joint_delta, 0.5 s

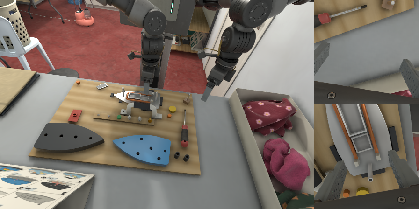R joints 102 -9 -112 102 -64 6 109, 411 42 878, 0 0 -100, -100 -2 0, 65. L joints 121 41 -126 122 -66 12 -131, 450 302 963, -1 0 -100, -89 45 0, 110. Torso joints 710. Camera 937 119 1367, -66 -3 -75, -17 98 11

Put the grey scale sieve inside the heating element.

R504677490706483427729476 L503500501502499500501500 T498
